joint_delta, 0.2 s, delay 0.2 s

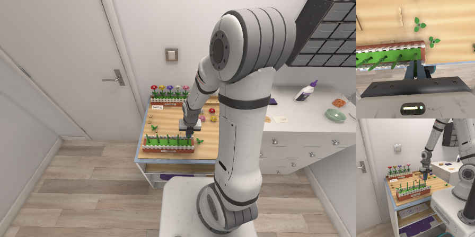R joints -17 20 137 0 24 17, 397 105 154, 0 0 -100, 2 -100 0, 7. Torso joints 587. Base. Head 2 51. Camera 0 152 793, 63 2 -78, 3 -100 0

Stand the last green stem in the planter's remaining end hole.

R500527503500470500493 B500500500 E499500
